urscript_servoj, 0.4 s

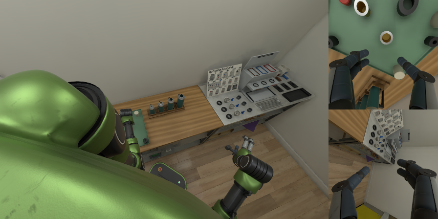R joints 5 -20 143 0 -100 0, 459 -254 383, 89 -9 -45, 45 -4 89, 62, tips 0 -40 146, 12 39 147, -12 39 147. L joints 49 -10 100 -18 -55 -149, 307 524 122, 1 -1 -100, 27 96 -1, 64, tips 0 41 146, 12 -40 146, -12 -40 147. Torso joints 816. Base. Head 31 58. Camera 91 36 1008, 46 27 -84, 51 -86 0
servoj([0.0838, -0.3571, 2.4998, -0.0057, -1.7382, 0.0086]) # right
rq_move(130) # right
set_thumb([0.000, -0.040, 0.146]) # right
set_index([0.012, 0.039, 0.147]) # right
set_middle([-0.012, 0.039, 0.147]) # right
servoj([0.8588, -0.1742, 1.7501, -0.3224, -0.9583, -2.6001]) # left
rq_move(126) # left
set_thumb([0.000, 0.041, 0.146]) # left
set_index([0.012, -0.040, 0.146]) # left
set_middle([-0.012, -0.040, 0.147]) # left
set_torso([0.816])
set_base([0.000, 0.000, 0.0000])
set_head([0.5329, 1.0049])

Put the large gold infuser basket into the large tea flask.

rq_move(129) # right
servoj([0.9702, -0.1781, 1.6184, -0.2648, -0.7808, -2.7285]) # left
rq_move(125) # left
set_index([0.012, -0.040, 0.147]) # left
set_head([0.5312, 1.0050])
